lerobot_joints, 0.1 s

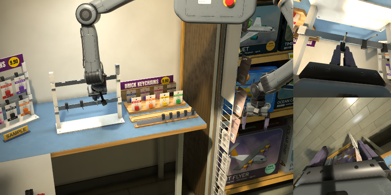R joints -46 26 -22 102 0 -50 34, 50 -240 100, 0 0 -100, 0 100 0, 94. L joints -22 69 -78 79 56 -22 98, 131 599 176, 64 33 -69, -46 89 0, 15. Torso joints 746. Base. Camera -1506 30 992, 89 16 -44, 17 -99 -1
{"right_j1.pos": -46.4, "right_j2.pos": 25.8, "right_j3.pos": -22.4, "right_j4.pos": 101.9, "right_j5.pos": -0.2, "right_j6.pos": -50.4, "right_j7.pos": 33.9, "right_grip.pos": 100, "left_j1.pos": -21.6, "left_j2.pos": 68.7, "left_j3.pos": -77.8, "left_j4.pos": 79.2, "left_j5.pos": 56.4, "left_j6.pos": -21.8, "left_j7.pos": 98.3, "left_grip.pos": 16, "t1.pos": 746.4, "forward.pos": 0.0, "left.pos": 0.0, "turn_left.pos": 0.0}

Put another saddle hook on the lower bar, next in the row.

{"right_j1.pos": -46.4, "right_j2.pos": 25.8, "right_j3.pos": -22.5, "right_j4.pos": 101.8, "right_j5.pos": -0.2, "right_j6.pos": -50.4, "right_j7.pos": 33.9, "right_grip.pos": 100, "left_j1.pos": -18.9, "left_j2.pos": 67.7, "left_j3.pos": -80.8, "left_j4.pos": 77.6, "left_j5.pos": 56.6, "left_j6.pos": -22.4, "left_j7.pos": 99.2, "left_grip.pos": 0, "t1.pos": 746.7, "forward.pos": -0.1, "left.pos": 0.0, "turn_left.pos": 0.0}
